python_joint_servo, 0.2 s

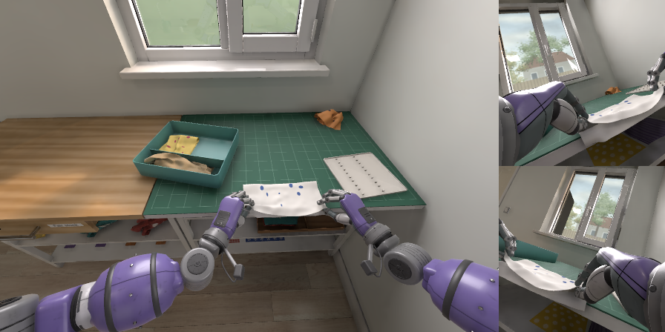R joints 36 62 -50 100 67 23 1, 499 -208 26, 56 50 -66, 70 14 70, 4, tips 14 37 124, 22 54 126, 4 57 125, -14 61 123. L joints 47 39 -71 109 -60 -44 115, 485 15 26, 63 -42 -66, -70 5 -71, 0, tips 13 -43 123, 22 -55 126, 3 -59 126, -14 -59 123. Torso joints 429. Base. Head 2 45. Camera 169 3 513, 71 3 -71, 4 -100 0
right.servo_j([0.621, 1.077, -0.878, 1.747, 1.176, 0.405, 0.012])
right.gripper.move(0.004)
right.move_thumb(0.014, 0.037, 0.124)
right.move_index(0.022, 0.054, 0.126)
right.move_middle(0.004, 0.057, 0.125)
right.move_ring(-0.014, 0.061, 0.123)
left.servo_j([0.827, 0.675, -1.247, 1.898, -1.050, -0.774, 1.999])
left.gripper.move(0.000)
left.move_thumb(0.013, -0.043, 0.123)
left.move_index(0.022, -0.055, 0.126)
left.move_middle(0.003, -0.059, 0.126)
left.move_ring(-0.014, -0.059, 0.123)
torso.move(0.429)
base.move(0.000, 0.000, 0.000)
head.move(0.036, 0.784)

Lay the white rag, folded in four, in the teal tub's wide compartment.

right.servo_j([0.607, 1.086, -0.870, 1.761, 1.185, 0.409, 0.001])
right.gripper.move(0.037)
right.move_thumb(0.015, 0.020, 0.125)
right.move_index(0.021, 0.073, 0.125)
right.move_middle(0.004, 0.071, 0.125)
right.move_ring(-0.013, 0.070, 0.122)
left.servo_j([0.822, 0.682, -1.247, 1.910, -1.050, -0.779, 1.995])
left.gripper.move(0.040)
left.move_thumb(0.016, -0.018, 0.124)
left.move_index(0.021, -0.074, 0.125)
left.move_middle(0.004, -0.073, 0.125)
left.move_ring(-0.014, -0.072, 0.123)
head.move(0.034, 0.784)
